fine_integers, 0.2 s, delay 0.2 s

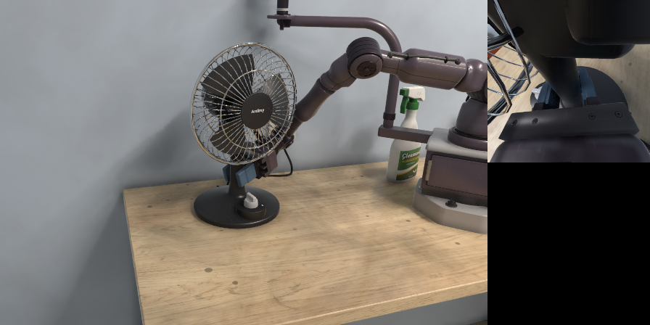R 278 -495 90, 91 -26 -31, -28 -96 0, 33. Camera 1136 -37 496, -83 -42 -36, -46 89 2
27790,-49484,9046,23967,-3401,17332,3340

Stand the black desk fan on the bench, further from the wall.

27646,-49597,10946,23853,-3373,17443,43
